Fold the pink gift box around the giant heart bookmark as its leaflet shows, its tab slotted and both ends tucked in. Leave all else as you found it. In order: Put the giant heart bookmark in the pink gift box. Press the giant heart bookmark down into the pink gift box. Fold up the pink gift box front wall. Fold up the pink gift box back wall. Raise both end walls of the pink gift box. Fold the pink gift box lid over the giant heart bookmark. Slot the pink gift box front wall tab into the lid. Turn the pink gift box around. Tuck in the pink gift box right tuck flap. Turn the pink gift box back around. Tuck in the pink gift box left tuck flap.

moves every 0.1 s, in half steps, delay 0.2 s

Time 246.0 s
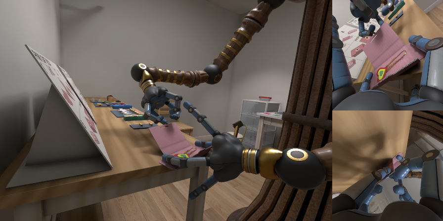C509 R510539403553570452552429454016t500499679i535500632m500535632r466500632e566485483 L519554378426518565566500575156t500588679i646500657m500412679r354500658e662493312

R549480459t500502499e511504507
R549496460e519510493
R549510460497498497500e524516483
R546520462496500495500e523516481
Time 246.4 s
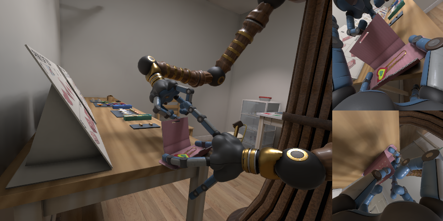C509 R519534395554570453552428454014t500501678i535500632m500535632r466500632e570487483 L519554378426518565566500575156t500588679i646500657m500412679r354500658e662493312

R544524463493500494500
R539528467t500499501
R533530473
R522528483t500498501
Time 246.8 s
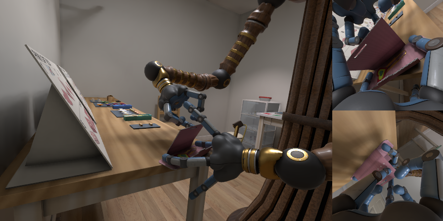C509 R529539386556566451550425457013t500502678i535500632m500535632r466500632e576491479 L519554378426518565566500575156t500588679i646500657m500412679r354500658e662493312

R509526495503500501500 Lm492499500
R496522506504500505500t500497501
R486514514507500508500
R481508518509500512500t500496502
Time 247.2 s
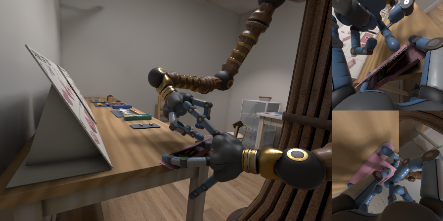C509 R531545385555568452551426456013t500502677i535500632m500535632r466500632e578492477 L519554378426518565566500575156t500588679i646500657m500412679r354500658e661493312

R478506521509500514500 Lm492498500
R480506520510500511500t500496502
R483504517510500511500t500497502
R486504514508500510500
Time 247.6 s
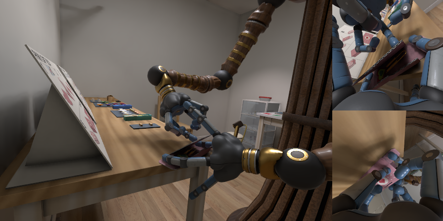C509 R526547389550575457557434451015t500500679i535500632m500535632r466500632e576491479 L519554378426518565566500575156t500588679i646500657m500412679r354500658e662493312

R487504511505500507500
R490506508503500503500
Rt500493504
R499504503
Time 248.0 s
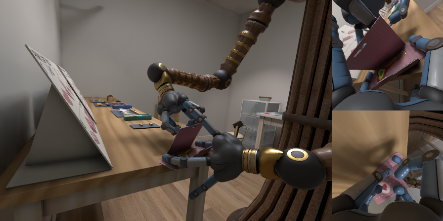C509 R523548392546579460560439448010t500505676i535500632m500535632r466500632e576490480 L519554378426518565566500575156t500588679i646500657m500412679r354500658e662493312

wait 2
Rt500490505
Rt500489506
Rt500488506 Lm492498499
Rt500485508
hold
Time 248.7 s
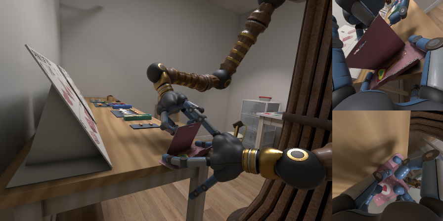C509 R522548392546579460560439448009t500505676i535500632m500534632r466500632e575490480 L519554378426518565566500575156t500588679i646500657m500412679r354500658e662493312

Rt500483508
R500500500t500486507 Lt500501499
R502486499499500498500t500504498
R496478506496500495500t500509496
R484478514493500492500t500508496
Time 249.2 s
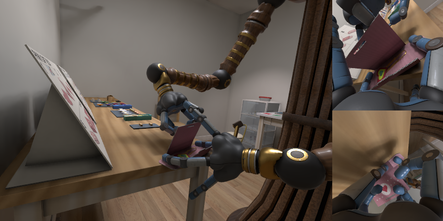C509 R522547392546579460559439448024t500491683i535500632m500534632r466500632e575490480 L519554378426518565566500575156t500588678i646500657m500412679r354500658e662493312

R473480525490500491500t500504498
R464480535490500489500 Lt500501501
R457482539492500490500e454472519
R455486540493500494500 Lm492498500
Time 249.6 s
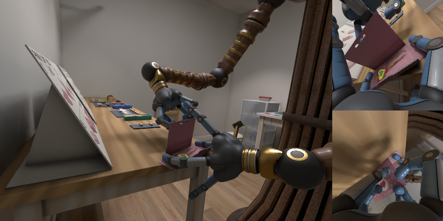C509 R517543397551573455555432452015t500500679i535500632m500535632r466500632e570488482 L519554378426518565566500575156t500588678i646500657m500412679r354500658e662494312

R465490532497500497500
R484494514
hold
R502500499500500500500
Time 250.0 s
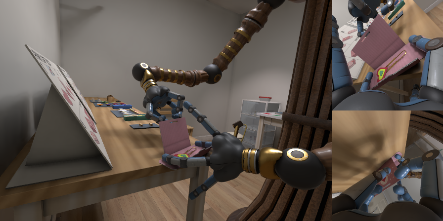C509 R510540403554570453553428454015t500500679i535500632m500535632r466500632e564483485 L519554378426518565566500575156t500588679i646500657m500412679r354500658e662493312

R503500501
R504492500499508498500
R511478500498524494500
R516468498497534491500
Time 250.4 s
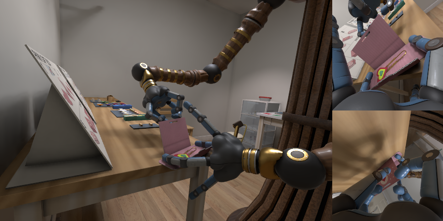C509 R510540403553569452551428453015t500500679i535500632m500535632r466500632e565484485 L519554378426518565566500575156t500588679i646500657m500412679r354500658e662493312

R519466495496536489500
R522474490495534487500
R524484483494532483500
R524488478493530481500
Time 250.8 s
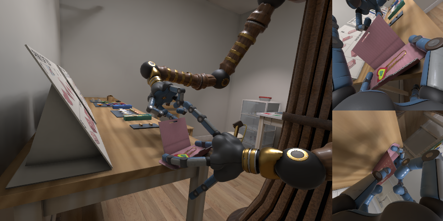C509 R513533401544564437532423444015t500500679i535500632m500535632r466500632e579491484 L519554378426518565566500575156t500588679i646500657m500412679r354500658e662493312

R527490475493530481500
R536494470493524486500 Lt500501499
R552498455495512493500
R560500448
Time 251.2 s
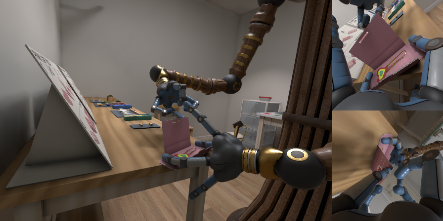C509 R519531396536555425509418444015t500500679i535500632m500535632r466500632e594497476 L519554378426518565566500575156t500588679i646500657m500412679r354500658e662493312

R558500449 Lm493498499
R544496463
R527490480t500500499
R511486494 Lt500500501
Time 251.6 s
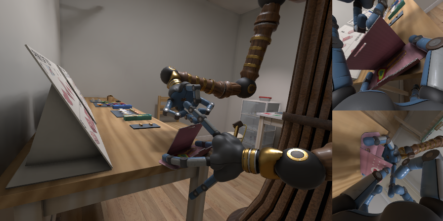C509 R530531385535555424508417444015t500500679i535500632m500535632r466500632e606500465 L519554378426518565566500575156t500588678i646500657m500412679r354500658e662494312

R502486499
R500490500t500501500
hold
R503498501 Lt500501500
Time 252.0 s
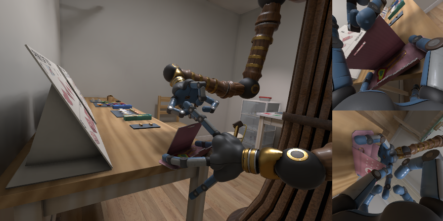C509 R531528384536555424508417444014t500500678i535500632m500535632r466500632e606500464 L519554378426518565566500575156t500588679i646500657m500412679r354500658e661493312

Rt500499501
Rt500498501
Lm493498500
R503500501503500501500
R504500500508500505500t500498501
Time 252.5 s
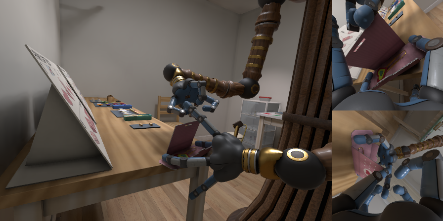C509 R531528384536555424508417444014t500501678i535500632m500535632r466500632e606500464 L519554378426518565566500575156t500588679i646500657m500412679r354500658e661493312

R506504498512502510500
R509508495514506514500t500497502
R512512491516508515500
R511518490516508515500t500495503
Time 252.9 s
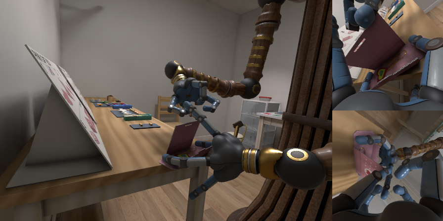C509 R532529384532561428512422439012t500503677i535500632m500535632r466500632e610500460 L519554378426518565566500575156t500588679i646500657m500412679r354500658e661493312

R508516493513506512500e537500461
Rt500494503 Lt500501499
Rt500489505
R499506503t500488506
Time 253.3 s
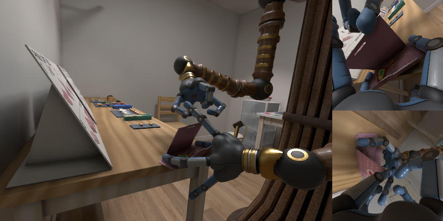C509 R534531382522571433516429431009t500506676i535500632m500535632r466500632e618500453 L519554378426518565566500575156t500587679i646500657m500412679r354500658e661494312

hold
R495500504494500496500t500487507
R488486507486498486500t500485508
R483478513485498482500t500485508 Lt500495500m498505500
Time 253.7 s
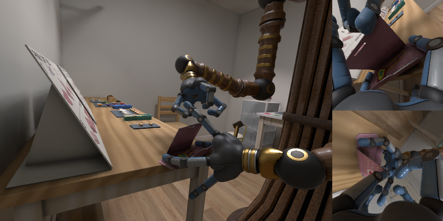C509 R534531382522571433515429431008t500507675i535500632m500535632r466500632e617500453 L519554378426518565566500575156t500587678i646500657m500412679r354500658e661494312

R484476519489500487500t500488506 Lt500489501m500511500
R478480527495506498500t500491504 Lt500500501m499512500
R464484541503514509500 Lm498512500
R454492549508518516500t500495502 L501504497496500500500m498512500
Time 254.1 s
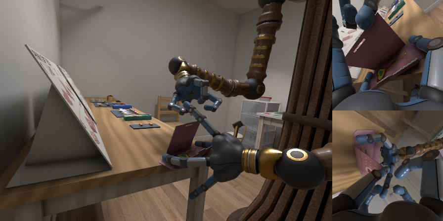C509 R530526385528563428509423437021t500493682i535500632m500535632r466500632e610501461 L519554378426518565566499575150t500586678i646500657m502417679r354500658e661493312

R449498553509518518500t500503499 L501504502493500498500m498512500
R449506553511518519500t500509496 L501504502492500496500t500490500i499500501r501500501
R453518547512518521500t500510496 L499504503492500495500t500473499i494500505m498528496r505500505
R468528535510516522500t500506497 L498504501489498493500t500460495i492500506m498544488r507500506
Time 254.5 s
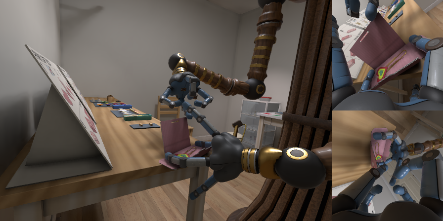C509 R519525396511569429509428431023t500492683i535500632m500535632r466500632e612501459 L519554378426520565566499575139t500588679i646500657m502429679r354500658e660492309

R486534520509514520500 L498502501489498493500t500459494i492500506m497544486r508500507
R502532506508514516500e554492431 L497502497490500495500t500453490i492500506m497534488r509500507
R512524493504512511500e552490432 L497504499490500495500t500460493i492500505m497519497r507500505
R514514491502508506500 L497504499490498495500t500466495i492500505m496507502r506500504
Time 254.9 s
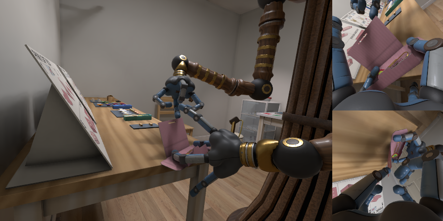C509 R513532402493575434511434425015t500500679i535500632m500535632r466500632e621500449 L519554378428527564566498575104t500581679i637500664m503457671r363500665e657488301

L498504501490500495500t500485498i492500505m497504504r504500503
R504500499 L497504499492500495500t500496500i492500505m497494506r505500503
Lt500499501i492500504m497490507
L496506500496500500500t500502501i492500504m497487507r502500501
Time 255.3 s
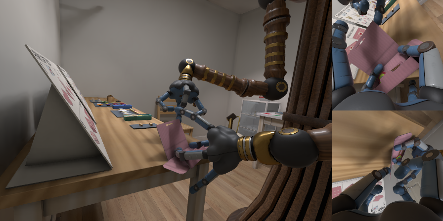C509 R514534401487575435509436424015t500500679i535500632m500535632r466500632e626499443 L518554379429534562566499575060t500551676i627500671m503472670r370500670e650483292

Lt500504502i494500503m497485507r502500501
Lt500505501i499500501m497484506r501500500
L499508503t500505501i505500498m497483506r498500498
Lt500506501i509500495
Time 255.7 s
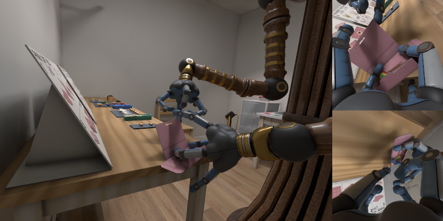C509 R514534401487575435509436424015t500500679i535500632m500535632r466500632e626499443 L518554378430536561566500575064t500552677i619500675m503469672r375500673e649481291

Li511500494m497484506r494500496
Lt500507502i511500494r492500495
R499502503t500501500 Li509500494m497485506r492500495
Li507500495r493500495
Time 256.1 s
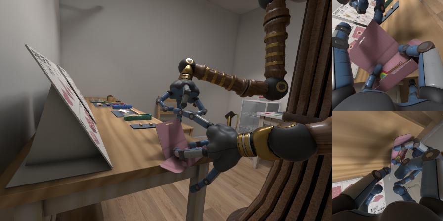C509 R514534401487575435509436424015t500500679i535500632m500535632r466500632e626499443 L518554378429536561565500576068t500552677i629500670m503465673r370500670e649481291

Li505500496r494500496
Li505500497m497486505r495500496
Rt500499500 Lt500507501i504500497
R498500501499500503500 Lr497500497
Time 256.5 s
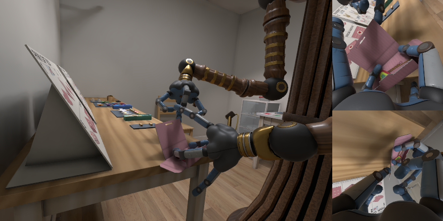C509 R514534401487575435509436424015t500500679i535500632m500535632r466500632e626499443 L518554378429536561565500576069t500553677i638500664m503464674r360500663e649481290

R489502493491498510500t500500499 Lm497486505
R484506485484496514500t500501500 Li501500499
R497498480488496513500t500501500
R516486475493498509500
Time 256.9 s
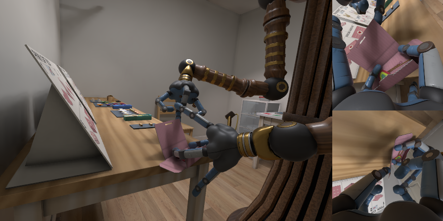C509 R513535400485572432513433427016t500499679i535500632m500535632r466500632e626499442 L518554378429536561565501576071t500553677i641500661m503462674r361500664e649481290

R534482470 Li501500499
R542484470e540486458
R546490468t500501499e542484457
R546496468e542482463
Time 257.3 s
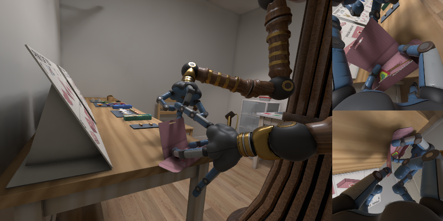C509 R517532394482567428518431430016t500499679i535500632m500535632r466500632e634497435 L518554378429536560565501576072t500553677i642500661m504462674r361500663e649481290

R542506470t500503498e540482470
R537514474e535484474
R531522480e529488481
R524526485e521490488
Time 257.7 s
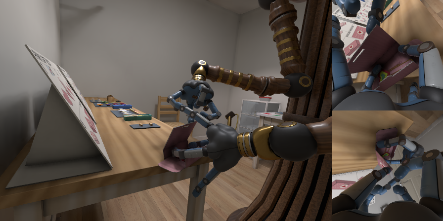C509 R526532387482567428518431430015t500500678i535500632m500535632r466500632e643493428 L518554378429536560565501576072t500553677i643500660m504462674r361500663e649481291

R516526490e512494493
R511526496t500499501e507496495
R504522500e502498499
R501518502e498500501
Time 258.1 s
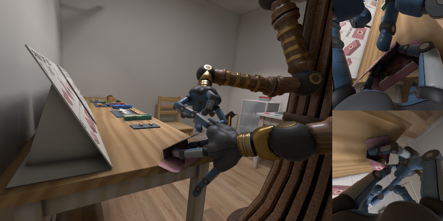C509 R531538383482567428518431430013t500502677i535500632m500535632r466500632e647491425 L518554378429536560565501576073t500553677i643500660m504461674r361500663e649481290

Rt500498501
Rt500497501
R501500502t500497502
Rt500497502
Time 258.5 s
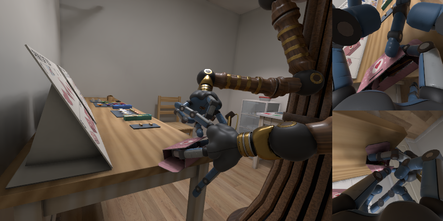C509 R531541383482567428518431430013t500502678i535500632m500535632r466500632e647491425 L518554378429536560565501576073t500553677i643500660m504461675r361500663e649481290

hold
Rt500497501
R497502503t500496501
R488508509500504500500t500497501
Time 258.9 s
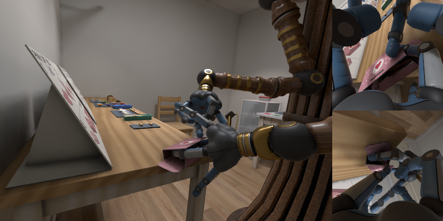C509 R531541383482567428518431430015t500500679i535500632m500535632r466500632e647491425 L518554378429536560565501576073t500553677i643500660m504461675r361500663e649481290

R480514516500506500500t500498501
R479516518503502501500t500499501
R479514518506496504500
R478512517508492505500
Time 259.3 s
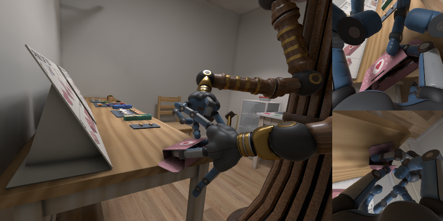C509 R529542384480567429516431430016t500499679i535500632m500535632r466500632e646491426 L518554378429536560565501576074t500553677i643500660m504460675r361500663e649481290

R478512517508490505500
R480512516508492505500t500495503e475510520
R482512515508492505500t500493504e478508517
R484512514510492505500t500492504
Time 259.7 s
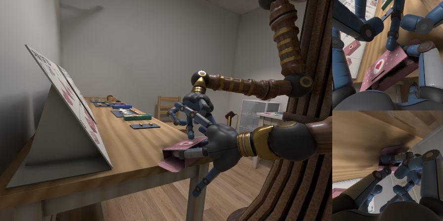C509 R523545388482571432523436427011t500504677i535500632m500535632r466500632e639495432 L518554378429536560565501576074t500553677i643500660m504460675r361500663e649481290

R486512514510492505500t500491505
R489512510507492502500
R490512508504492499500t500492504
R494508507t500492504
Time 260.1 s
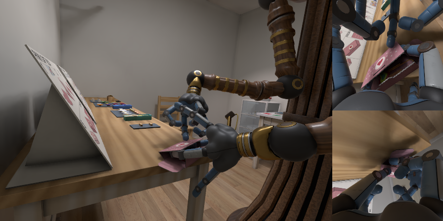C509 R520548391483575436530442424014t500501678i535500632m500535632r466500632e635497437 L518554378429536561565500576082t500554677i643500660m503453678r361500663e648481291

R500506504500498500500
R503502501 Lt500506502
Rt500494503
hold
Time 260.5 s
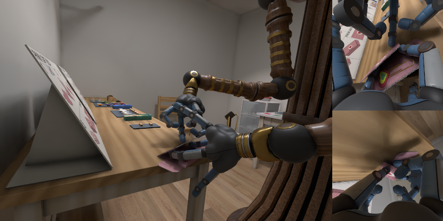C509 R519549392486575436532442425017t500498680i535500632m500535632r466500632e633497439 L518554378430535562566499575083t500554677i643500660m502452678r361500663e649482291

Rt500494503
Rt500495502
Rt500496501
hold
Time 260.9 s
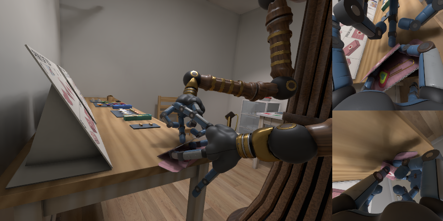C509 R519549392485575436532442425018t500497681i535500632m500535632r466500632e633497439 L518554378430535562566499575083t500554677i643500660m502452678r361500663e649482291

Rt500498500
hold
R503498503500498500500t500497501
R505492507t500502499
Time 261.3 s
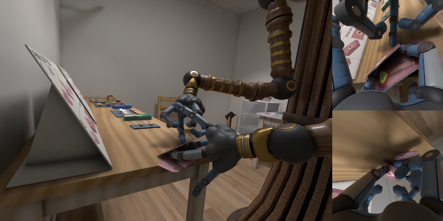C509 R519549392485575436532442425019t500496680i535500632m500535632r466500632e633497439 L518554378430535562566499575083t500554677i643500660m502452678r361500663e649482291

R504488505t500503499
R503486503t500504498
R501484502t500499501
R496482506t500499501 L502506506m497497501r495500496
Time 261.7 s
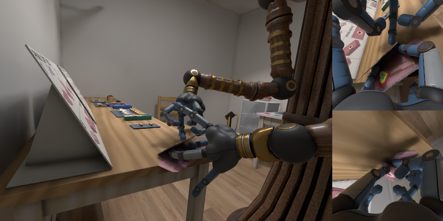C509 R519547393486576436532442425016t500499679i535500632m500535632r466500632e633497439 L518554378430535562566499575083t500554678i643500660m503452678r361500663e649482291

R484488514t500500501 L501500504t500512502i501500499m497488502
R472498523 L501494504t500524502i502500498m497472502r495500496
R464508530t500502499 L499490503t500529501i503500498m498464501r496500496
R463514533e457508533 L494488500t500523499m499473499
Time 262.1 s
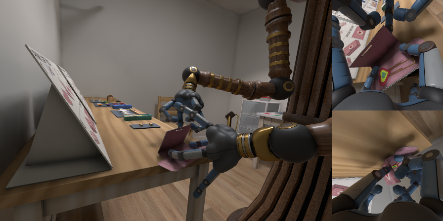C509 R516545395486576436532443425017t500498680i535500632m500535632r466500632e630499443 L518553378430536561566500575108t500567679i643500659m501440680r357500660e649481290

R471522526t500501499e465506526 L486488503500500500500t500511499
R481526518e477504519 L482492509
R491518510e487502511 L482498509
Re493500505 L484498508m500499500
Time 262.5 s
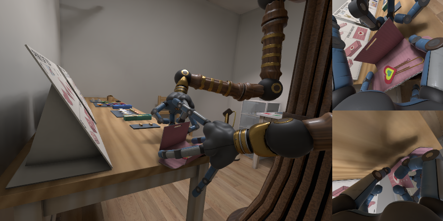C509 R509549401487576436532442425015t500500679i535500632m500535632r466500632e623500448 L515552379430536561566500575155t500588679i646500658m500413679r354500657e645480289

L491498503
L501496497
L509496490
L515496488t500499500
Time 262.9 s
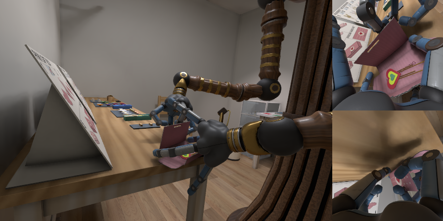C509 R509550401486575436532442425015t500500679i535500632m500535632r466500632e623500448 L512551379430536561566500575156t500588679i646500658m500413679r354500657e643479290

L512498493
hold
hold
hold
